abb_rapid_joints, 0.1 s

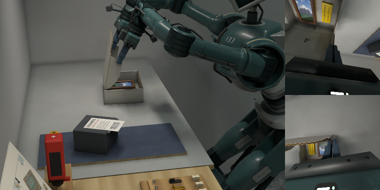R joints 115 44 -97 94 -90 76 39, 567 -198 983, 48 9 -87, 20 -98 1, 4. L joints 110 14 -89 87 81 -90 76, 536 11 981, 48 3 -88, -6 100 1, 3. Torso joints 243. Base. Camera 495 1671 1505, -3 -93 -38, -100 3 -1
T_ROB_R: MoveAbsJ [114.7,44.4,-97.4,94.4,-90.2,76.2,39.3], vmax, fine, tool0;
T_ROB_R: g_MoveTo 4.1;
T_ROB_L: MoveAbsJ [110.2,14.0,-89.5,86.7,81.5,-89.9,75.7], vmax, fine, tool0;
T_ROB_L: g_MoveTo 3.5;
Set_torso [242.9];
Set_base [0.0,0.0,0.0];

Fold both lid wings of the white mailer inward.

T_ROB_R: MoveAbsJ [114.8,49.1,-99.0,106.4,-99.0,73.1,57.7], vmax, fine, tool0;
T_ROB_R: g_MoveTo 0.0;
T_ROB_L: MoveAbsJ [110.4,13.2,-91.5,94.9,75.7,-91.3,94.0], vmax, fine, tool0;
T_ROB_L: g_MoveTo 5.0;
Set_base [0.0,0.1,0.0];
